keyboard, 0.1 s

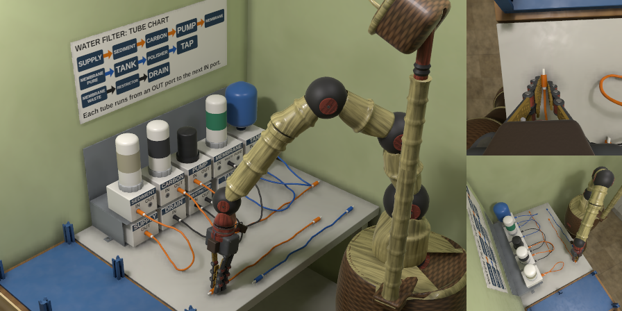R -48 1396 1646, -10 99 -13, -73 1 68, 12. Camera 1418, 0 50 87, 100 0 0

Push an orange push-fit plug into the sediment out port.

> x12
